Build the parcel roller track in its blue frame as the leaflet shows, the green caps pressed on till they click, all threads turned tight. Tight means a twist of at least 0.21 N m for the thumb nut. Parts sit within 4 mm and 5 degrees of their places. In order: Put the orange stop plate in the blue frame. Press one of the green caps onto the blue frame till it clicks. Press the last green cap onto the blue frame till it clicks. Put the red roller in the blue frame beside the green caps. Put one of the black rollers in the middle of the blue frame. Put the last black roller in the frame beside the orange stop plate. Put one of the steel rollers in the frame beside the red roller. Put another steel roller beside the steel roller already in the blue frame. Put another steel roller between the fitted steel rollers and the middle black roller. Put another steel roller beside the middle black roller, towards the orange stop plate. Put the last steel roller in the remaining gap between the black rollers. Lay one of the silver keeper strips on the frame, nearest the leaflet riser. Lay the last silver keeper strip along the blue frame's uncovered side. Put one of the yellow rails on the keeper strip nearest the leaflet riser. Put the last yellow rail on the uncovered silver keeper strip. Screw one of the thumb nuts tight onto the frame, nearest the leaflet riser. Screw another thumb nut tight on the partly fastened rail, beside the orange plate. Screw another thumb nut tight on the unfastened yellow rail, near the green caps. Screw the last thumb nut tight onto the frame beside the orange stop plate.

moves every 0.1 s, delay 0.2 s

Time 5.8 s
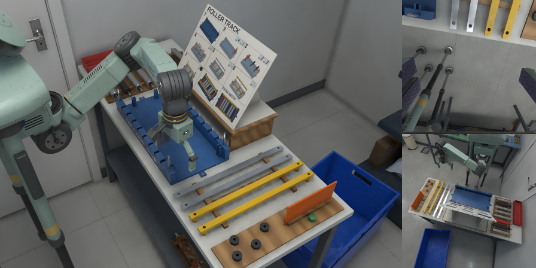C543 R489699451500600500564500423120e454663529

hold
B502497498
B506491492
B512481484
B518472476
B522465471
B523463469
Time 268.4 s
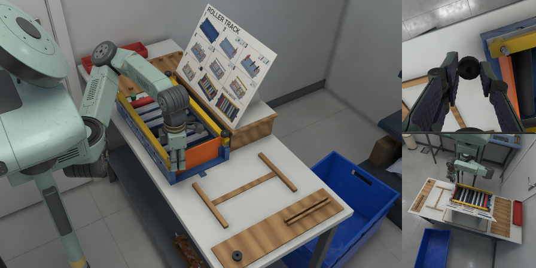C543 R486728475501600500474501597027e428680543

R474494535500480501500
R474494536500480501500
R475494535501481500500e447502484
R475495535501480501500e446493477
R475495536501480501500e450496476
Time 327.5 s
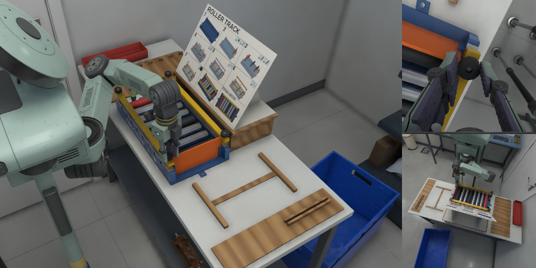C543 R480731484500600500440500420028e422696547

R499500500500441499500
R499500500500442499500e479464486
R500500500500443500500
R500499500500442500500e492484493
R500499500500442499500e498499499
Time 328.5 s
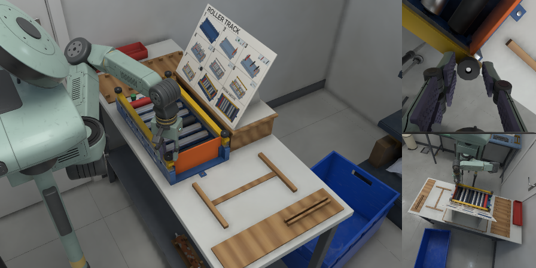C543 R481731484500600500597500474034e411676541

R500500500500442500500e500501501
R500500500500442500500e498498499
R500500500500441500500e499501501
R500500500500443500500e501502501
R500500500500443500500e501503502
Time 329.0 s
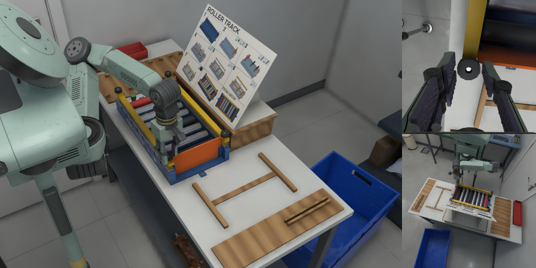C543 R481731484500600500571500570034e410675540

R500500500500443500500e500502501
R500500500500443500500e499499499
R500500500500442500500e498497498
R500500500501442500500e500499500
R500500500500442500500e501500500
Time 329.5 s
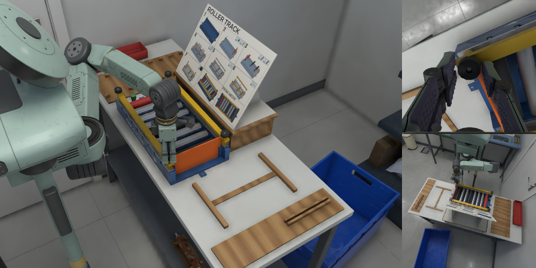C543 R481731484500600500478500597034e410676541

R500500500500442500500e499498499
R500500500500441500500e500500500
R500500500500441500500e501502501
R500500500500442500500e495489495
R500500500500450500488e496492496
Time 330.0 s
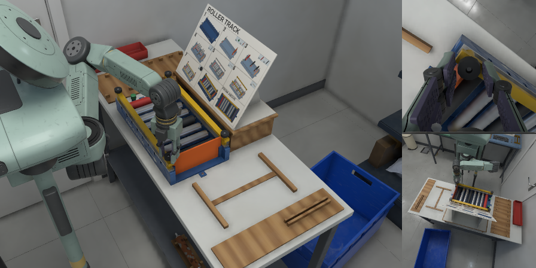C543 R480731484500600500405500530034e410675540

R500500500500489500500e506513506
R500500500500531500500
R500501501500553500500
R500500500500558500500e515527510
R500501500500559500500e510516505
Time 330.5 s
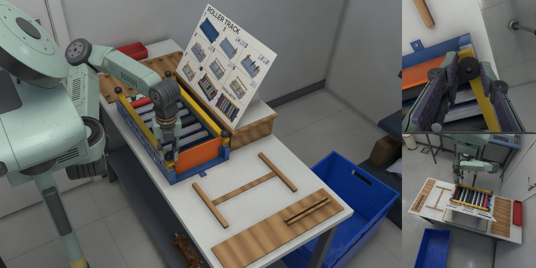C543 R480731484500600500402500480028e412678542

R500501500500559500500e504506502
R500501500500559500500e500500500
R500501500500558500500e499498499
R500501500500558500500e500500500
R500501500500559500500e501502501
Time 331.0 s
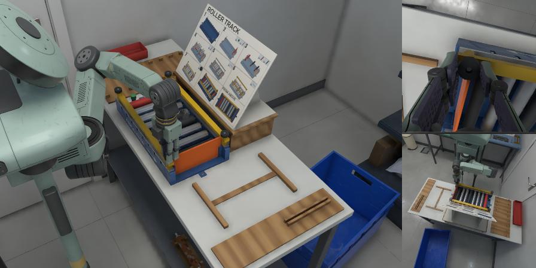C543 R480731484500600500440500580027e416686545

R500501500500558500500e500500500
R500500500500557500500e499498499
R500500500500557500500e500500500
R500501500500559500500e501502501
R500501500500558500500e502503501
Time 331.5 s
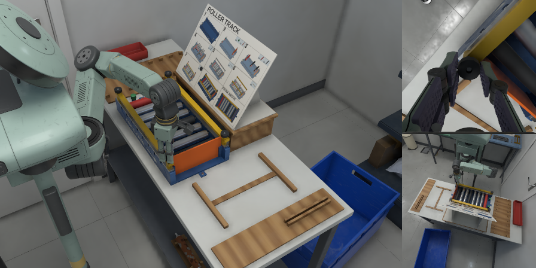C543 R480731484500600500537500593027e416686545

R500501500500559500500e502504501
R500501500500559500500e502504501
R500501500500558500500e500500500
R500501500500557500500e499498499
R500501500500559500500e499500500
